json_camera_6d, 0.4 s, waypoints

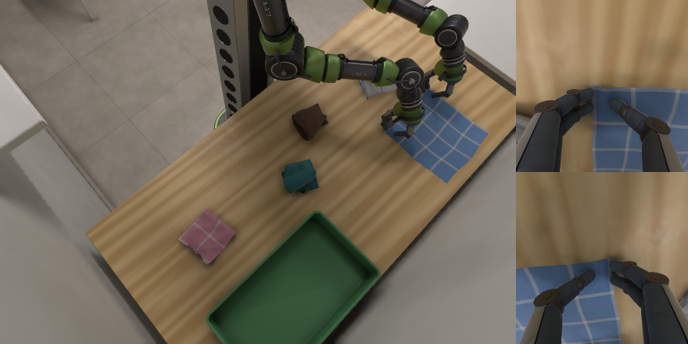R 457 -144 1064, 0 33 94, -64 -73 26, 19, tips 0 -18 145, 12 18 146, -12 18 146. L 613 -287 1115, 0 33 94, 65 71 -25, 19, tips 0 18 145, 12 -19 146, -12 -18 146. Base. Camera 1750, 1 -33 -94
{"right": {"position": [0.457, -0.144, 1.064], "rotation": [-0.770, 0.602, -0.212, -0.638, -0.726, 0.255], "gripper": 0.019, "thumb": [0.000, -0.018, 0.145], "index": [0.012, 0.018, 0.146], "middle": [-0.012, 0.018, 0.146]}, "left": {"position": [0.613, -0.287, 1.115], "rotation": [0.756, -0.617, 0.220, 0.655, 0.713, -0.250], "gripper": 0.019, "thumb": [0.000, 0.018, 0.145], "index": [0.012, -0.019, 0.146], "middle": [-0.012, -0.018, 0.146]}, "base": [0.000, 0.000, 0.000]}

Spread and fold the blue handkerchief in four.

{"right": {"position": [0.460, -0.139, 1.066], "rotation": [-0.770, 0.601, -0.213, -0.638, -0.731, 0.243], "gripper": 0.009, "thumb": [0.000, -0.014, 0.145], "index": [0.012, 0.012, 0.146], "middle": [-0.012, 0.012, 0.146]}, "left": {"position": [0.615, -0.282, 1.118], "rotation": [0.756, -0.616, 0.222, 0.655, 0.718, -0.235], "gripper": 0.008, "thumb": [0.000, 0.013, 0.146], "index": [0.012, -0.012, 0.146], "middle": [-0.012, -0.011, 0.146]}, "base": [0.000, 0.000, 0.000]}
